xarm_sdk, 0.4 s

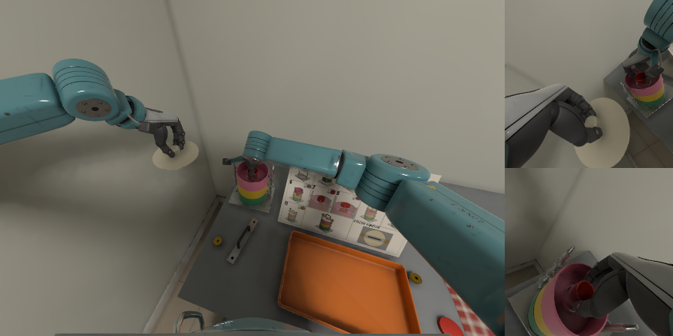R 573 0 164, 0 0 -100, 100 -2 0, 37, tips 15 17 125, 21 69 125, 4 69 125. L 500 217 327, 0 0 -100, -97 26 0, 20, tips 16 -28 124, 22 -63 125, 3 -62 125. Base. Head 0 46. Camera 134 0 629, 69 0 -72, 0 -100 0
right.set_servo_cartesian([572.8, 0.0, 163.6, 179.8, -0.1, 89.0])
right.set_gripper_position(327)
right.move_thumb(15.2, 17.2, 124.6)
right.move_index(21.0, 69.0, 125.3)
right.move_middle(4.3, 69.1, 125.2)
left.set_servo_cartesian([500.1, 217.1, 327.0, 179.9, 0.2, -105.0])
left.set_gripper_position(176)
left.move_thumb(15.9, -27.6, 124.2)
left.move_index(21.6, -62.9, 125.2)
left.move_middle(3.4, -62.2, 124.6)
base.move(0.0, 0.0, 0.0)
head.move(0.0, 46.0)

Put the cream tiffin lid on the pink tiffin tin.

right.set_servo_cartesian([572.6, 0.0, 157.6, 179.7, -0.1, 89.0])
right.set_gripper_position(198)
right.move_thumb(16.3, 32.2, 122.5)
right.move_index(20.5, 60.1, 123.3)
right.move_middle(4.9, 62.8, 123.5)
left.set_servo_cartesian([500.1, 217.0, 327.3, 179.9, 0.2, -105.0])
left.set_gripper_position(46)
left.move_thumb(15.8, -42.7, 120.1)
left.move_index(20.3, -54.3, 122.9)
left.move_middle(4.0, -54.7, 121.2)
base.move(0.1, -0.1, 0.0)
head.move(0.2, 46.0)
